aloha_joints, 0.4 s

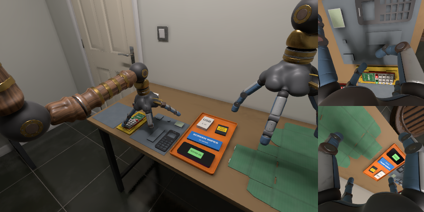R joints 55 76 -109 105 71 -76 -35, 624 -267 1044, 0 0 -100, 0 100 0, 195, tips 0 -110 179, 109 0 179, 0 109 179, -109 0 179. L joints 3 2 -3 95 4 -90 45, 586 214 840, 11 -7 -99, -72 -70 -3, 41, tips 0 30 163, 146 0 157, 0 -30 163, -146 0 157. Torso joints 585. Base. Camera 105 -255 1358, 64 55 -53, 63 -78 -5
[0.045, 0.032, -0.060, 1.653, 0.071, -1.569, 0.788, 0.21, 0.000, 0.030, 0.163, 0.146, 0.000, 0.157, 0.000, -0.030, 0.163, -0.146, 0.000, 0.157, 0.954, 1.335, -1.906, 1.840, 1.243, -1.320, -0.602, 1.00, 0.000, -0.110, 0.179, 0.109, 0.000, 0.179, 0.000, 0.109, 0.179, -0.109, 0.000, 0.179, 0.585, 0.000, 0.000, 0.000]

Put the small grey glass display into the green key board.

[-0.095, 0.262, -0.092, 1.373, 0.044, -1.606, 1.534, 0.21, 0.000, 0.031, 0.163, 0.145, 0.000, 0.157, 0.000, -0.031, 0.163, -0.146, 0.000, 0.157, 0.955, 1.335, -1.907, 1.841, 1.242, -1.320, -0.602, 1.00, 0.000, -0.110, 0.179, 0.109, 0.000, 0.179, 0.000, 0.109, 0.179, -0.109, 0.000, 0.179, 0.585, 0.000, 0.000, 0.000]
